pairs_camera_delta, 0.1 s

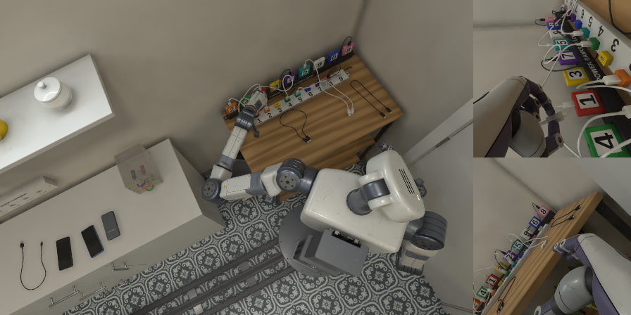R 668 -7 1412, -91 -34 22, 39 -89 23, 96, tips 15 -12 123, 21 106 124, 4 106 125, -13 107 122, -28 104 102. L 88 -293 1446, -22 -50 84, -85 52 9, 2, tips 18 -34 106, 19 -57 108, 6 -45 62, -11 -43 56, -22 -42 51. Base. Camera 2256, -13 -31 -94

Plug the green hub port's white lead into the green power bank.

R: position x=+0 y=+0 z=+0 ring ring_x=+0 ring_y=+0 ring_z=+0 | L: position x=-43 y=-16 z=+23 rotation rx=+8.0 ry=-8.6 rz=+2.3 grip=-2 thumb thumb_x=+1 thumb_y=-8 thumb_z=-4 index index_x=+1 index_y=+8 index_z=-5 middle middle_x=+0 middle_y=+0 middle_z=+1 ring ring_x=+0 ring_y=+0 ring_z=+0 little little_x=+0 little_y=+0 little_z=+1 | base forward=+0 left=+0 turn_left=+0.0
